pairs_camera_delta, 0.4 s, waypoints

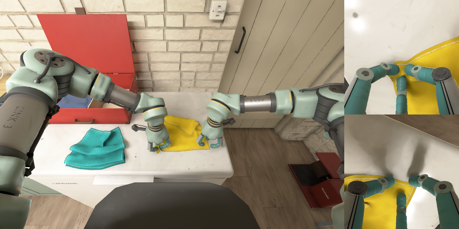R 162 127 672, 0 66 75, -18 74 -65, 29, tips 0 -22 145, 20 11 146, -20 11 145. L -60 142 662, 0 66 75, -34 -71 62, 11, tips 0 14 144, 12 -6 143, -11 -6 143. Base. Head 0 48. Camera 600, 0 -67 -75

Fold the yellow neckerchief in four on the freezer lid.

R: position x=+0 y=+0 z=+1 grip=+15 thumb thumb_x=+0 thumb_y=-9 thumb_z=+3 index index_x=+4 index_y=+3 index_z=+2 middle middle_x=-5 middle_y=+4 middle_z=+3 | L: position x=+0 y=+0 z=+1 rotation rx=-0.1 ry=+0.0 rz=+0.0 grip=+6 thumb thumb_x=+0 thumb_y=+2 thumb_z=+1 index index_x=+2 index_y=-1 index_z=+2 middle middle_x=-3 middle_y=-2 middle_z=+1 | base forward=+0 left=+0 turn_left=+0.0
